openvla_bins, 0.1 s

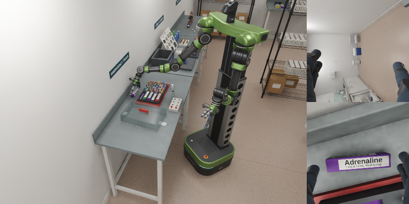R -193 -118 2322, -16 72 68, 47 -55 69, 126, tips 0 -80 142, 12 80 144, -12 79 143. L 353 137 1528, -58 72 -38, 24 60 76, 126, tips 0 75 145, 12 -74 147, -12 -74 147. Base. Camera 1364, -2 -79 -61

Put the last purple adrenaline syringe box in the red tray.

128 130 129 128 128 128 255 128 128 128 128 128 128 128 128 128 128 128 128 128 128 128 255 128 128 128 128 128 128 128 128 128 128 128 128
